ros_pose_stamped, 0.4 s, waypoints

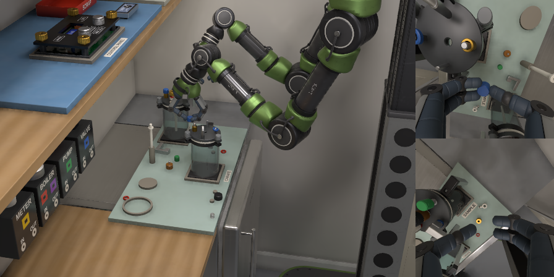R 546 -201 206, 0 0 -100, -67 -74 0, 24, tips 0 -21 129, 12 20 130, -12 20 131. L 551 39 175, -7 -1 -100, 99 8 -7, 10, tips 0 14 129, 12 -13 130, -12 -13 131. Base. Camera 124 1795 1117, 18 -85 -49, -98 -21 0
right_pose: {position: {x: 0.5457, y: -0.2009, z: 0.2064}, orientation: {x: -0.933, y: 0.359, z: 0.000, w: 0.000}}
right_gripper: {position: 0.0244}
right_thumb: {thumb_x: 0.0000, thumb_y: -0.0214, thumb_z: 0.1294}
right_index: {index_x: 0.0115, index_y: 0.0202, index_z: 0.1301}
right_middle: {middle_x: -0.0115, middle_y: 0.0201, middle_z: 0.1309}
left_pose: {position: {x: 0.5514, y: 0.0395, z: 0.1749}, orientation: {x: -0.678, y: -0.734, z: 0.028, w: 0.024}}
left_gripper: {position: 0.0103}
left_thumb: {thumb_x: 0.0000, thumb_y: 0.0145, thumb_z: 0.1285}
left_index: {index_x: 0.0115, index_y: -0.0127, index_z: 0.1303}
left_middle: {middle_x: -0.0115, middle_y: -0.0131, middle_z: 0.1306}
base: {forward: 0.0000, left: 0.0000, turn_left: 0.000}

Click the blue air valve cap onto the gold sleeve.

right_pose: {position: {x: 0.5457, y: -0.2009, z: 0.2065}, orientation: {x: -0.933, y: 0.359, z: 0.000, w: 0.000}}
right_thumb: {thumb_x: 0.0000, thumb_y: -0.0215, thumb_z: 0.1293}
right_index: {index_x: 0.0115, index_y: 0.0203, index_z: 0.1300}
right_middle: {middle_x: -0.0115, middle_y: 0.0202, middle_z: 0.1308}
left_pose: {position: {x: 0.5256, y: 0.0948, z: 0.2193}, orientation: {x: -0.634, y: -0.772, z: 0.030, w: 0.024}}
left_gripper: {position: 0.0000}
left_thumb: {thumb_x: 0.0000, thumb_y: 0.0113, thumb_z: 0.1270}
left_index: {index_x: 0.0115, index_y: -0.0108, index_z: 0.1293}
left_middle: {middle_x: -0.0115, middle_y: -0.0104, middle_z: 0.1291}
